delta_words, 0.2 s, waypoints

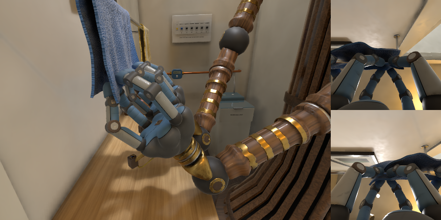R -86 59 453, -63 -78 1, 54 -44 -72, 17, tips 0 -20 174, 16 0 172, 0 16 172, -16 0 172. L -86 58 300, -63 -78 1, -56 45 -70, 19, tips 0 22 174, 18 0 172, -1 -17 172, -17 0 172. Base. Camera 1202, -1 36 93, 100 3 0

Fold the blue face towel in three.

R down 2 tipright 1 close 5t500502500i496500500m500498499r503500499 L down 1 near 1 tipright 1 close 6t500498499i496499499m501504500r503500499 B500500500
